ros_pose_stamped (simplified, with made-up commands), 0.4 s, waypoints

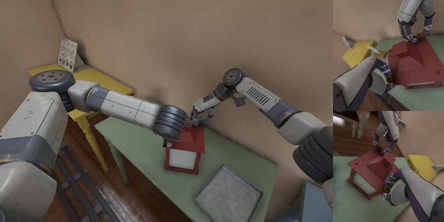R 616 57 969, 0 -1 -100, -37 93 -1, 20, tips 17 30 125, 24 64 125, 6 65 125, -10 43 56, -22 42 51. L 467 157 969, 1 0 -100, -85 -52 -1, 21, tips 15 -28 125, 24 -64 125, 6 -63 125, -10 -43 56, -22 -42 51. Base. Camera 130 31 1403, 73 28 -62, 36 -93 0
right_pose: {position: {x: 0.6159, y: 0.0569, z: 0.9694}, orientation: {x: -0.186, y: 0.983, z: -0.005, w: 0.001}}
right_gripper: {position: 0.0200}
right_thumb: {thumb_x: 0.0168, thumb_y: 0.0297, thumb_z: 0.1245}
right_index: {index_x: 0.0242, index_y: 0.0642, index_z: 0.1255}
right_middle: {middle_x: 0.0059, middle_y: 0.0651, middle_z: 0.1248}
right_ring: {ring_x: -0.0097, ring_y: 0.0432, ring_z: 0.0557}
right_little: {little_x: -0.0218, little_y: 0.0417, little_z: 0.0507}
left_pose: {position: {x: 0.4670, y: 0.1571, z: 0.9692}, orientation: {x: -0.872, y: 0.490, z: -0.002, w: 0.002}}
left_gripper: {position: 0.0206}
left_thumb: {thumb_x: 0.0151, thumb_y: -0.0280, thumb_z: 0.1247}
left_index: {index_x: 0.0236, index_y: -0.0638, index_z: 0.1251}
left_middle: {middle_x: 0.0058, middle_y: -0.0633, middle_z: 0.1249}
left_ring: {ring_x: -0.0102, ring_y: -0.0431, ring_z: 0.0560}
left_little: {little_x: -0.0219, little_y: -0.0417, little_z: 0.0507}
base: {forward: 0.0000, left: 0.0000, turn_left: 0.000}

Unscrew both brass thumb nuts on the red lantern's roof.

right_pose: {position: {x: 0.6151, y: 0.0573, z: 0.9691}, orientation: {x: 0.177, y: 0.984, z: -0.002, w: -0.001}}
right_gripper: {position: 0.0269}
right_thumb: {thumb_x: 0.0165, thumb_y: 0.0255, thumb_z: 0.1244}
right_index: {index_x: 0.0243, index_y: 0.0681, index_z: 0.1256}
right_middle: {middle_x: 0.0059, middle_y: 0.0677, middle_z: 0.1248}
right_ring: {ring_x: -0.0097, ring_y: 0.0422, ring_z: 0.0577}
right_little: {little_x: -0.0211, little_y: 0.0409, little_z: 0.0514}
left_pose: {position: {x: 0.4662, y: 0.1579, z: 0.9693}, orientation: {x: -0.644, y: 0.765, z: 0.002, w: -0.001}}
left_gripper: {position: 0.0275}
left_thumb: {thumb_x: 0.0149, thumb_y: -0.0254, thumb_z: 0.1246}
left_index: {index_x: 0.0236, index_y: -0.0684, index_z: 0.1252}
left_middle: {middle_x: 0.0058, middle_y: -0.0676, middle_z: 0.1252}
left_ring: {ring_x: -0.0102, ring_y: -0.0411, ring_z: 0.0590}
left_little: {little_x: -0.0219, little_y: -0.0397, little_z: 0.0547}
base: {forward: 0.0000, left: 0.0002, turn_left: 0.000}
